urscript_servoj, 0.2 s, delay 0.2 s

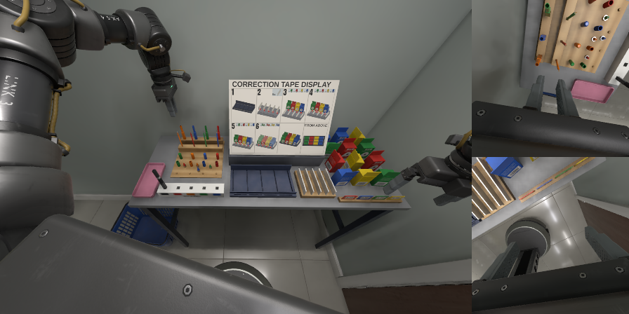R joints -39 135 32 120 -59 21 153, 445 -385 210, 0 0 -100, 0 -100 0, 110. L joints 121 32 -140 70 -69 36 47, 609 430 219, -1 0 -100, -97 -26 1, 21. Torso joints 754. Camera 125 21 597, 63 18 -76, 27 -96 0
servoj([-0.6755, 2.3545, 0.5622, 2.0919, -1.0335, 0.3684, 2.6665]) # right
rq_move(0) # right
servoj([2.1198, 0.5669, -2.4447, 1.2191, -1.2071, 0.6212, 0.8255]) # left
rq_move(206) # left
set_torso([0.754])

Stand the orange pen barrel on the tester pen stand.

servoj([-0.6715, 2.3518, 0.5616, 2.0950, -1.0350, 0.3691, 2.6665]) # right
servoj([1.9569, 0.5295, -2.4012, 1.0136, -1.1953, 0.6053, 0.7260]) # left
